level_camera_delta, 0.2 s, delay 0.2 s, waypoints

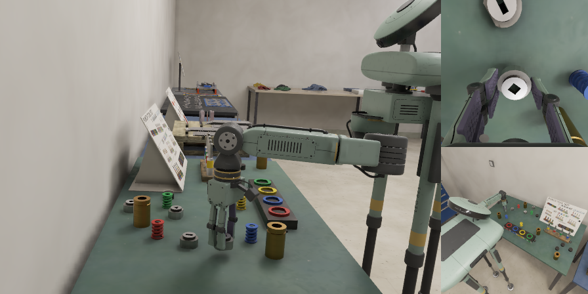R 31 433 927, 0 100 0, 59 0 81, 46. Base. Camera 485, 1 22 98, 100 -5 0

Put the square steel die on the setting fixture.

R500396501501500500491 B500500500
